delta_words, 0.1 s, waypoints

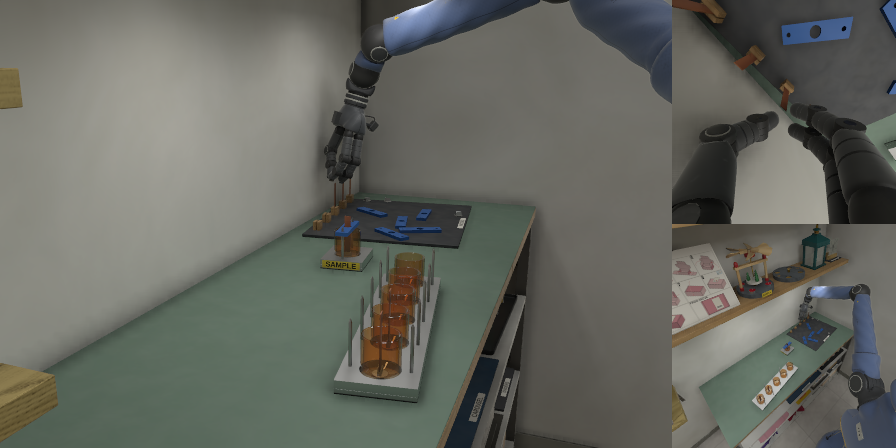R -2 294 1660, -28 96 -6, 46 8 -88, 12, tips 0 -18 176, 15 17 178, -15 17 178. Base. Camera 415, 0 25 97, 100 0 0

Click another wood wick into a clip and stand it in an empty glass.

R left 2 down 4 away 1 close 1t500500500i500500500m500500500 B500500500
